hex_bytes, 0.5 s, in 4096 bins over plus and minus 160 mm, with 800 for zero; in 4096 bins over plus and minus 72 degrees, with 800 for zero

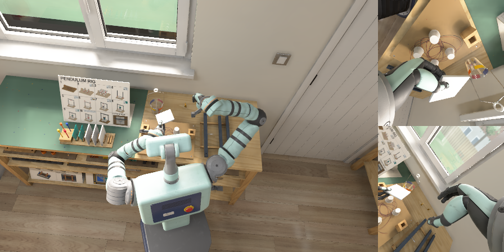R 115 1055 791, -5 99 16, -27 -16 95, 50, tips 13 8 105, 20 70 105, 5 71 106. L -63 1296 837, 6 11 99, -29 -95 13, 2, tips 12 -32 105, 20 -46 105, 5 -46 105. Base. Camera 1486, 6 84 54, 100 -7 0

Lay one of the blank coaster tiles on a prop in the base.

8048007FC80080080061380080080080080080080080080072A4588B97B466497DFFF800800800800800800800800800800800800
